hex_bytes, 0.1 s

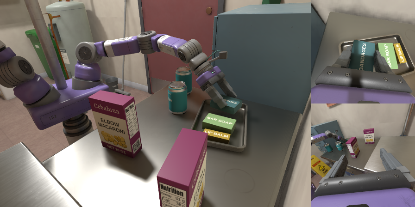R -533 140 414, 97 18 -19, -19 0 -98, 94. L 226 345 593, 52 68 -51, -70 0 -71, 63. Camera 413, -4 50 87, 100 9 0

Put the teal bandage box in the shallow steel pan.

80080080080080080000079B80185F8008008005AE
